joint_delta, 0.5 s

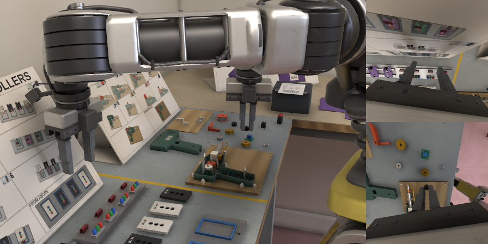R joints 89 45 -113 127 -105 72 -35, 320 -150 73, 0 -1 -100, -87 -49 0, 11. L joints 91 51 -106 92 90 -75 47, 475 278 100, 0 0 -100, 11 -99 0, 52. Torso joints 413. Base. Camera -163 810 495, 54 -76 -36, -82 -58 -1

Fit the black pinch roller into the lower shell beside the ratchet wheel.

R474256539385530510486496 L499500500500500501500500 T501 B500500500
